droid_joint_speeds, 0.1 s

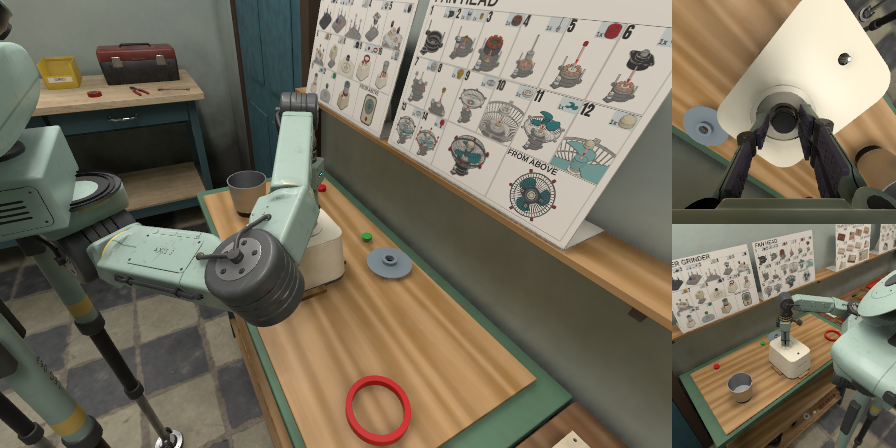R joints 60 101 -68 119 -69 104 -161, 614 5 169, 0 0 -100, -70 72 0, 38. Torso joints 619. Base. Camera 365 -591 615, 40 71 -58, 88 -47 3

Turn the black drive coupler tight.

[0.00, 0.00, 0.01, 0.01, 0.01, -0.01, 0.04, 0.82, 0.000, 0.000, 0.000, 0.00]
